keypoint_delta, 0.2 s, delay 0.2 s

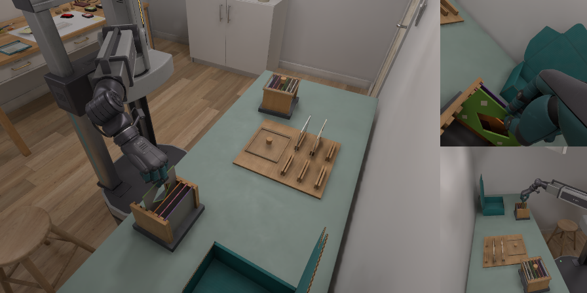R -166 569 470, 5 99 -15, 86 -12 -49, 0, tips 15 42 121, 23 53 121, 6 53 122, -8 29 68, -17 28 71. Base. Camera 747, 0 69 73, 100 0 0

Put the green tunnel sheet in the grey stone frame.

R470561516558488468555477470t507539472i496479490m498480486r500500499l503501500 B500500500
